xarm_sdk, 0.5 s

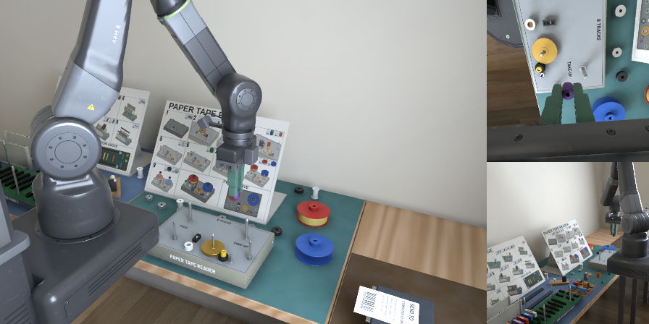R 286 -256 940, 0 1 -100, 100 0 0, 14. Base. Camera -429 -590 1389, 82 37 -43, 42 -91 4
arm.set_servo_cartesian([286.1, -256.1, 940.3, 179.9, -0.5, 89.8])
arm.set_gripper_position(108)
base.move(0.0, 0.0, 0.0)

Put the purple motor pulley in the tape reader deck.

arm.set_servo_cartesian([221.9, -281.9, 854.6, 180.2, -0.2, 90.3])
arm.set_gripper_position(0)
base.move(0.0, -0.1, 0.0)
